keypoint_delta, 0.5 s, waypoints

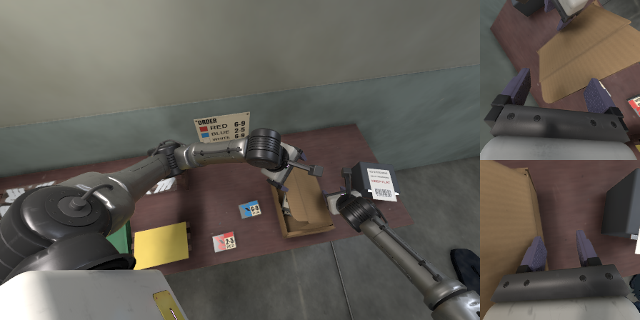R 338 683 236, 8 79 61, 96 -21 16, 52. L 148 526 250, 55 83 7, -52 40 -76, 92. Base. Camera 778, 0 88 48, 100 0 0

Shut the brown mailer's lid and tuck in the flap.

R492507505494501499502499501 L495570492501503525523480475 B500500500
